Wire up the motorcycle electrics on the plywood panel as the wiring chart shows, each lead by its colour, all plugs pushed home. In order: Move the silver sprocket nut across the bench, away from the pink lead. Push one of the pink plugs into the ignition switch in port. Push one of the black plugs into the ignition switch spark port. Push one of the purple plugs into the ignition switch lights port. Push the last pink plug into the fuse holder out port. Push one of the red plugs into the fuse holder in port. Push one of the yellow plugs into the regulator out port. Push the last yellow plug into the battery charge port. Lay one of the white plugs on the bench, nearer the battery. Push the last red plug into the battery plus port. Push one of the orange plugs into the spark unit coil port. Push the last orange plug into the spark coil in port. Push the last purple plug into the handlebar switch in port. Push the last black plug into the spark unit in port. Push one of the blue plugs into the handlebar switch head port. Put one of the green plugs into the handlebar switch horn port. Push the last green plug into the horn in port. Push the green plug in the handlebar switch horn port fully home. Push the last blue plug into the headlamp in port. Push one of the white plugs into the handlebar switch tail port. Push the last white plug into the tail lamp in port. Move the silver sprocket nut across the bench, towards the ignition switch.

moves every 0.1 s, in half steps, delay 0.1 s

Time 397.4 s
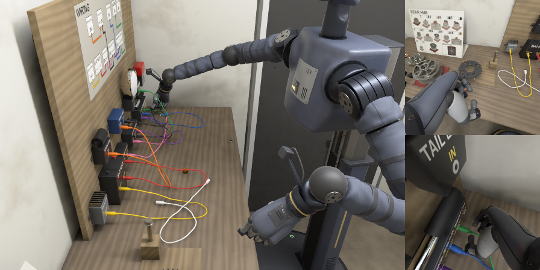C531 R440690621455581463501542591011t517528607i517566608m506543574r490541566l479539559e538614611 L536651390486584552584483551010t518471607i517435608m507457574r490460566l479461559e635643385

hold
R500500500
Rt501505500i501495500
hold
Rt500504500i500494500
Ri500494500
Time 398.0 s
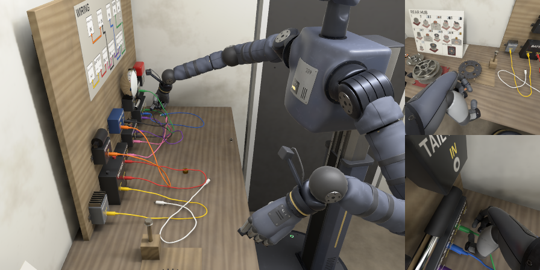C531 R440690621454581463501542591004t518533607i518561608m506543574r490541566l479539559e538614610 L536651390486584552584483551010t518471607i517435608m507457574r490460566l479461559e635643385

Ri501494500
Rt500502499i501494499
Rt500503499i501494499
Rt500503500
Rt500503500i500499500
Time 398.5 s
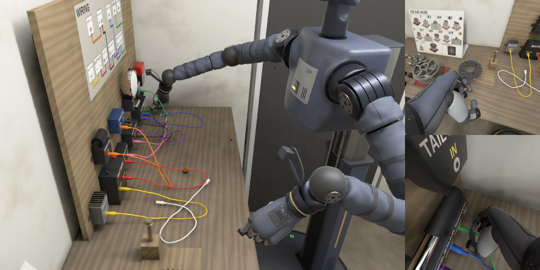C531 R440690621454581463501542591000t517536607i519553608m506543574r490541566l479539559e538614610 L536651390486584552584483551010t518471607i517435608m507457574r490460566l479461559e635643385

Rt500501498i500497498
Rt501507495i501492494m500500498r500500498l500500498
Rt502512492i503487491m500500497r500500497
Rt502515492i503486491m500500497r500500497l501500497
Ri503485490m500500497r500500497
Rt502516491m500500497r500500497l501501498
Rm500500497r500500497l501501498
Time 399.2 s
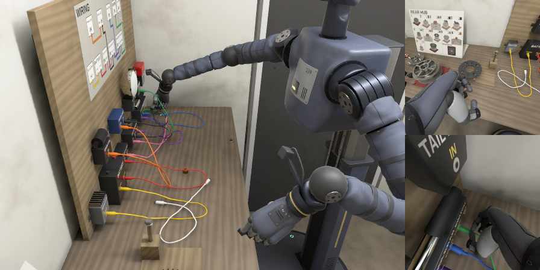C531 R440690621454581463501542591000t518536606i519552608m506544570r490540562l479539556e538614610 L536651390486584552584483551010t518471607i517435608m507457574r490460566l479461559e635643385

R498500499m500500497r500500497l500500498
R495500498m500500497l500500498
R490498498m500500497r500501497l500500498
R486498496
R482496496m500501498l500501498
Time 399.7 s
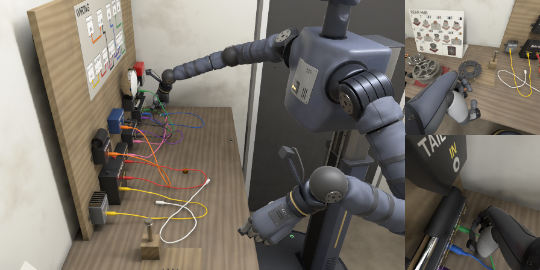C531 R440690621455581463501542591000t517536606i519552608m506544565r490541558l479540553e537614610 L536651390486584552585483551010t518471607i517435608m507457574r490460566l479461559e635643385

R480498495 L498502499
R481498494r500501499l500501499
R479498493
L496500500
R485500493
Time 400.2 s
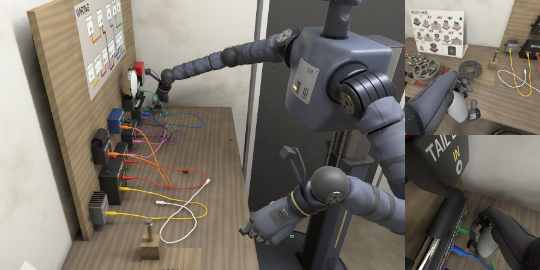C531 R439690621455581463501542591000t516536606i519553608m506545563r490542556l478541551e536615609 L536651390486584552585483551010t518471607i517435608m507457574r490460566l479461559e635643385

R490502493
R496502494499498502500 L496502500
R498502495
hold
R497502497 L497500501
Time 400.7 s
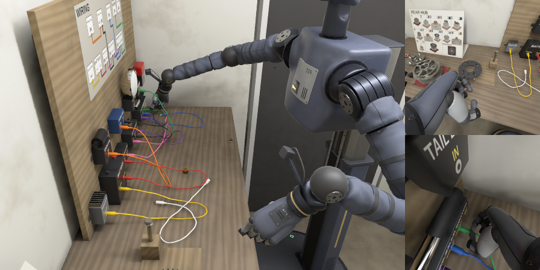C531 R439690621454581463500542591000t517536606i519552608m506545563r490542556l478541551e538614610 L536651390486584552584483551010t518471607i517435608m507457574r490460566l479461559e635643385

hold
hold
hold
R497500497t501508496i501492495
Rt500501500i500499500
Rt500498500i500501500
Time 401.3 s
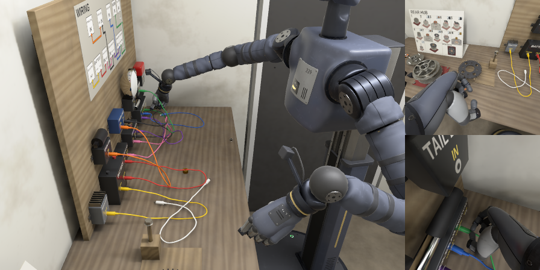C531 R439690621454581463500542591000t517536607i519552608m506545563r490542556l478541551e538614610 L536651390486584552584483551010t518471607i517435608m507457574r490460566l479461559e635643385

Rt500497500i500503500
Rt500495500i500505500
Rt500492500i499512500m500500502r500499502l500499501
Rt501494501i499514500m500500506r500497503l501497503
Rt501498500i499509500m500498507r500499506l501498505
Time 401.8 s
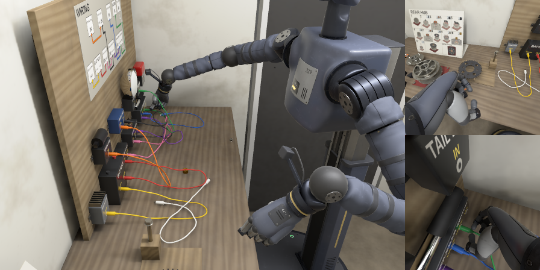C531 R439690621454581463500542591006t517530606i519559608m506545564r490542557l478541551e538614610 L536651390486584552584483551010t518471607i517435608m507457574r490460566l479461559e635643385

Ri499502500m500499507r500500504
Ri499498500m500500505r500499503l500500502
Ri500498500r500500502l500500502
Rr500500502
Rm500500501r500500502l500500502
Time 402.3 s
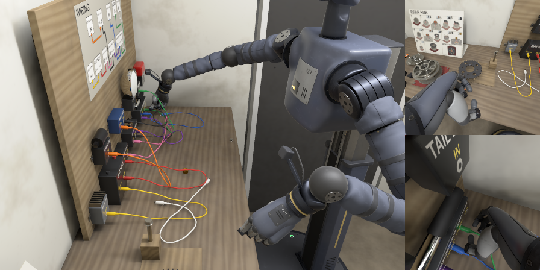C531 R439690621454581463500542591011t518528606i518565608m506544573r490540564l479539557e538614610 L536651390486584552584483551010t518471607i517435608m507457574r490460566l479461559e635643385

R502500501r500500502
R505496502l500500502
R513486506
R526478510
R540472509
R556464507504496500500
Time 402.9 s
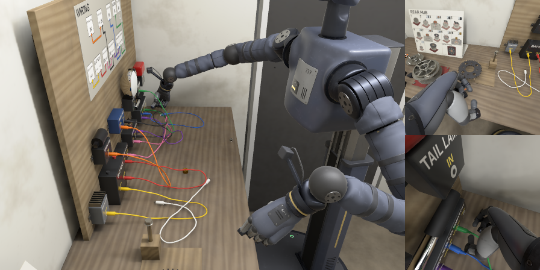C531 R443687622454581463500542591011t517528606i518565608m506543574r490540566l478539560e543610615 L536651390486584552584483551010t518471607i517435608m507457574r490460566l479461559e635643385

R574458507511488500500
R576460508516482503500
R561470510522478505500
R540484509524474506500 L501500498
R524496511523474508500
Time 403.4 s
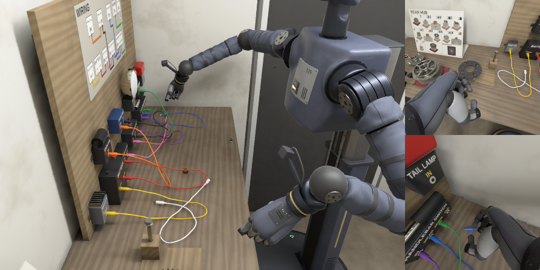C531 R461677625456584469486528595011t517528606i518565608m506543574r490540566l478539560e559597626 L536651390486584552585483551010t518471607i517435608m507457574r490460566l479461559e635643385

R514506513522476510500 L497502501
R507518514522474510500
R501526512520476509500
R499532508516482509500
R496534505512486508500
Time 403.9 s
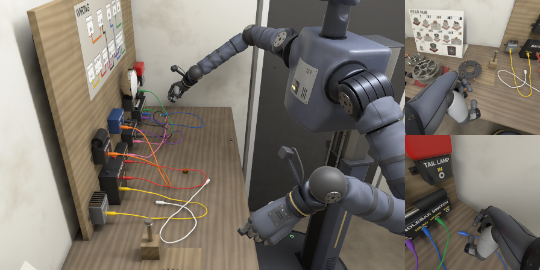C531 R463681629455586476462506592011t517528606i518565608m506543574r490540566l478539560e561596627 L536652390486584552584483551010t518471607i517435608m507457574r490460566l479461559e635643385

R497530503508490506500
R499522502505494504500
hold
hold
hold
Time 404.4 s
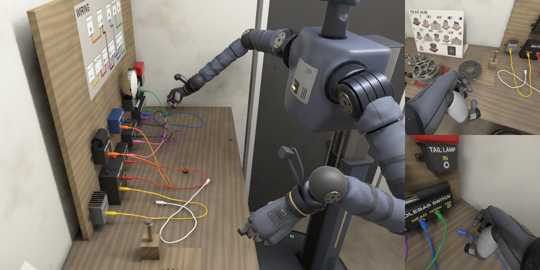C531 R463687629454586477456500590011t517528606i518565608m506543574r490540566l478539560e560599626 L536652390486584552584483551010t518471607i517435608m507457574r490460566l479461559e635643385

hold
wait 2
R487504499
R472512498e476518489
R466532498501502498500e469534482
R470546498e466544478
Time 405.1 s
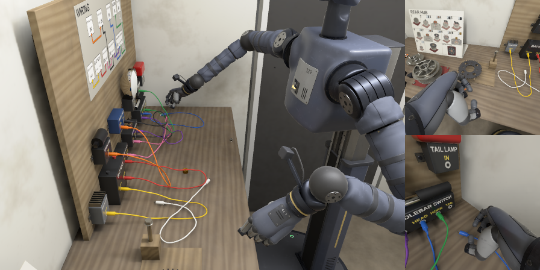C531 R459689629454586477456500590011t517528606i518565608m506543574r490540566l478539560e556604624 L536652390486584552584483551010t518471607i517435608m507457574r490460566l479461559e635643385

R486546498e480538482 L500500500
R496532500
R502524501
R500518500
R500514500500502500500
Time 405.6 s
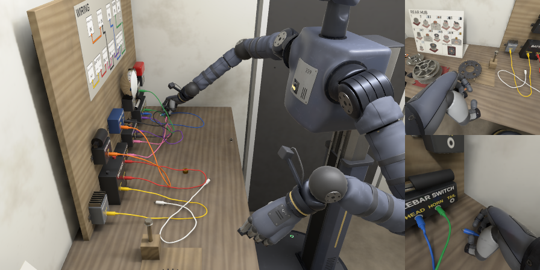C531 R456699629454586478457500590011t517528606i518565608m506543574r490540566l478539560e553611620 L536651390486584552584483551010t518471607i517435608m507457574r490460566l479461559e635643385

R500510500
hold
R500502500
Rt500504500i500496500
R500502500t500505500i501495500
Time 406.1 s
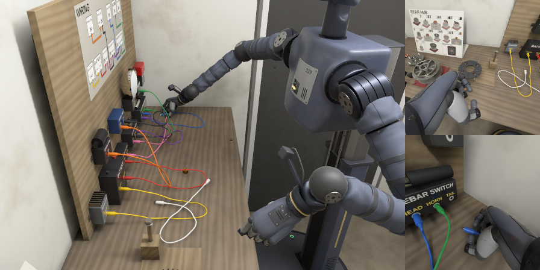C531 R456701629454586478457500590011t518529606i518565608m506543574r490540566l478539560e553612620 L536652390486584552584483551010t518471607i517435608m507457574r490460566l479461559e635643385

Ri501495500
Ri500495500
Rt499502500i500495500
Rt499502500i500495500
Rt499498500i500499500
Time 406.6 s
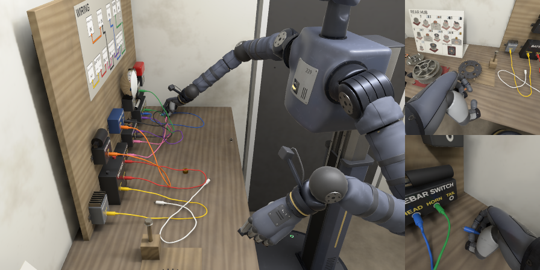C531 R456701629454586478457500590002t518534606i518558608m506543574r490540566l478539560e553612620 L536652390486584552584483551010t518471607i517435608m507457574r490460566l479461559e635643385

Rt500503498i501496498m500500499r500500499l501500499
Rt501508496i502492495m500500497r500500497l501500497
Rt501511495i502490494
Rt500508497i501493496m500500497r500500497l501500497
Rt500504498i500495498m500500497r500500497l501501497
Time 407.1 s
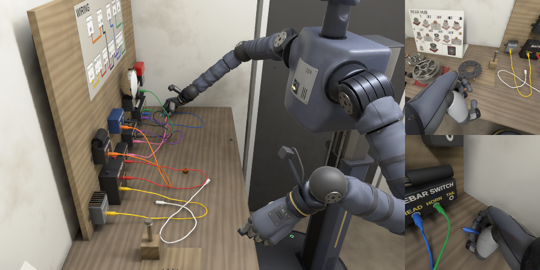C531 R456701629454586478457500590000t518535606i519556607m506544571r490540563l479539557e553612620 L536652390486584552584483551010t518471607i517435608m507457574r490460566l479461559e635643385

Rm500500497r500500497
Rt500506497i501494497m500500497r500500497l500500498
R500500500t500505498m500500497r500500497l500500498
R500496500t500504498i501495498m500500497l500500498
R500490500m500500497r499501498l500501498
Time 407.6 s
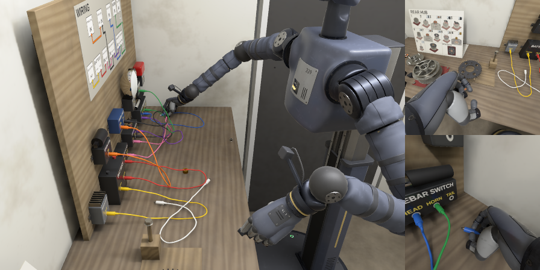C531 R456701629454586478457500590000t518535606i519556607m507544566r491540558l479540553e553611620 L536652390486584552584483551010t518471607i517435608m507457574r490460566l479461559e635643385

R500482500
R500476500m500501498r500501499l500501499
R498472499
R500470500m500501499r500502499l500501499
R500480500
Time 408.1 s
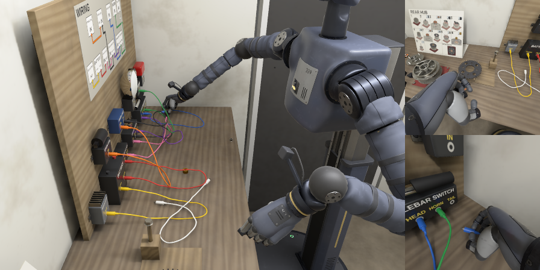C531 R456695629454586478457500590001t518535606i519556608m507545563r490541556l479541551e554607622 L536652390486584552584483551010t518471607i517435608m507457574r490460566l479461559e635643385

hold
hold
hold
R503476499495502498500
R506448496489504495500
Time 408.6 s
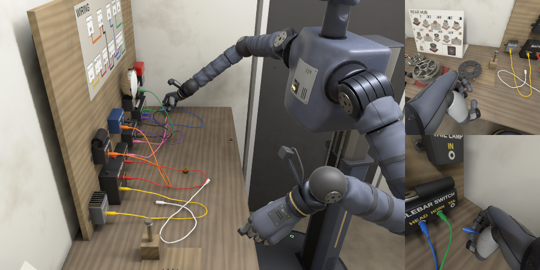C531 R456693629454586478458501591001t518535606i519556608m507545563r490542556l478542551e554607622 L536652390486584552584483551010t518471607i517435608m507457574r490460566l479461559e635643385

R517422492480508491500t501505498i501494497
R529408484473510488500t501504498r499501500
R538408480468510488500t501505497i501494496
R539414476466510487500t501507497i502493496
R535420472466512487500t501508496i502492495
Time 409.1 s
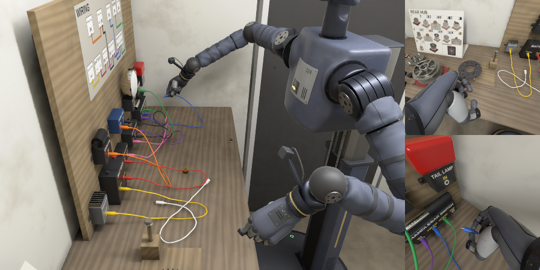C531 R463671625459583463467525591001t518535606i519556608m507545563r490543556l478542550e562592628 L536652390486584552584483551010t518471607i517435608m507457574r490460566l479461559e635643385

R530428463466512489500t501509496i502491495
R524438452466510489500t501510495i501490494
R520448441465510491500t501511494i501489493
R513460431465512491500t501512494i500488493
R508470424465512491500
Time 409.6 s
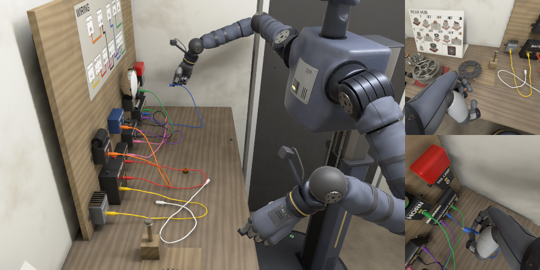C531 R470652609461570440482558580001t518535606i519556608m507545563r489543556l478542550e571581630 L536652390486584552584483551010t518471607i517435608m507457574r490460566l479461559e635643385

R501480419464512493500
R497488418463512494500
R495494414463510494500t503511495i498490494
R491498413465510495500t503507496i497493496
R482504409464512497500t503506497i496495497
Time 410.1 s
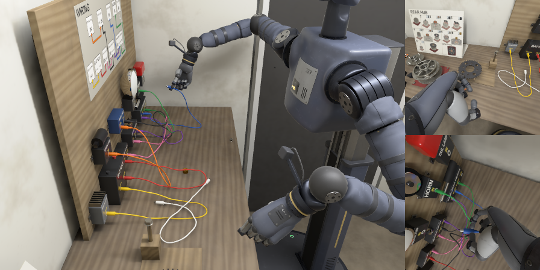C531 R470648585457550424495582557001t517534607i523555608m507545563r489543556l478542550e567585629 L536651390486584552584483551010t518471607i517435608m507457574r490460566l479461559e635643385

R470514410466512498500
R452530421468510499500i500495497
R436542438470510499500e438554477
R432538461480508500500t501507497e438548472
R434522481491504500500t501508496i501493496e449542473
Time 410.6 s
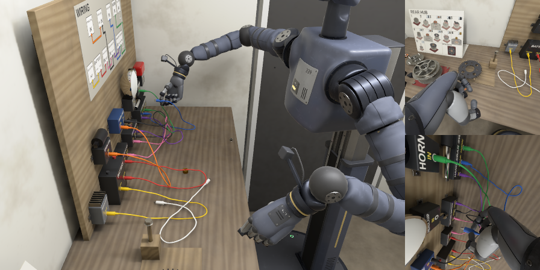C531 R456654566450528418500595532001t518534607i519555608m507545563r489543556l478542550e553598624 L536652390486584552584483551010t518471607i517435608m507457574r490460566l479461559e635643385

R448512494t502509496i502492496
R461506500t502508496i502493496
R473502501t502506497i501494497
R482502501t501506497
hold
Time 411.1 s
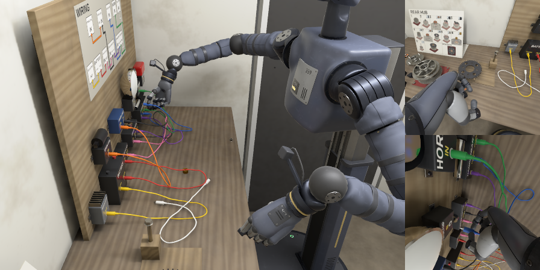C531 R445656565450527418501595531001t519534606i519555608m507545563r489543556l478542550e545603619 L536652390486584552584483551010t518471607i517435608m507457574r490460566l479461559e635643385

hold
Ri501495497
hold
hold
R491500500501498498500
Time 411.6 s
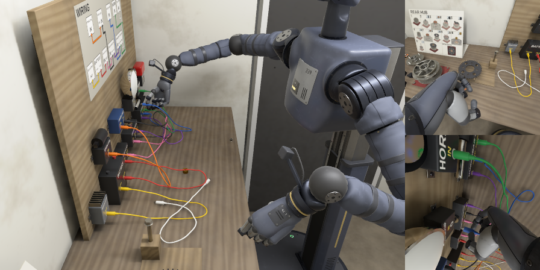C531 R445656565450527418501595531001t519534606i519556608m507545563r489543556l478542550e545604619 L536652390486584552584483551010t518471607i517435608m507457574r490460566l479461559e635643385

R482502501500496496500
R480502500498496495500
R480502500500496496500
R483500499
R487498501
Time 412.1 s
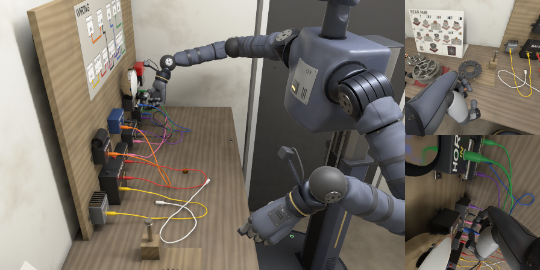C531 R441657565454529416503595531001t519534606i519556608m507545563r489543556l478542550e541606615 L536652390486584552584483551010t518471607i517435608m507457574r490460566l479461559e635643385

R491500500
R493500501500500500500
R494500499
R494498499
R496498500
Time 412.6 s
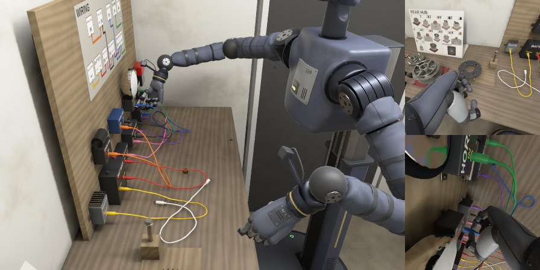C531 R438657565454529416503595531001t518534606i519556608m507545563r489543556l478542550e538607613 L536652390486584552584483551010t518471607i517435608m507457574r490460566l479461559e635643385

R496500500i500494496
R496500500t501507497i500492496
R496500500t501509496i501492495
R496500500t502510495i502491495
Rt502511495i502490494
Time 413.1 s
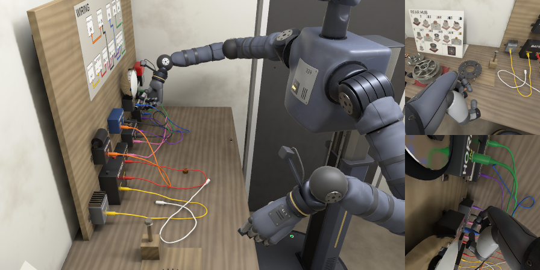C531 R438657565454529416503595531001t518535606i519556608m507545563r489543556l478542550e538607613 L536651390486584552584483551010t518471607i517435608m507457574r490460566l479461559e635643385

Rt502512494i502489493
hold
Rt502512494i501488493 L500500500
Rt501512494
L501500498
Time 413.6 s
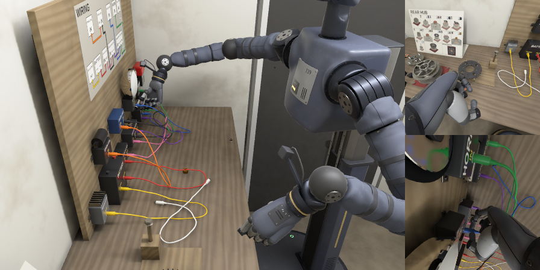C531 R438657565454529416503595531000t516535606i520556608m507545563r489543556l478542550e538607613 L536651390486584552584483551010t518471607i517435608m507457574r490460566l479461559e635643385

Rt502510495i501489494
Rt502508496i502492495
Rt502507496
R497500501t502509495i502490494
R496496500t502512494i501488493
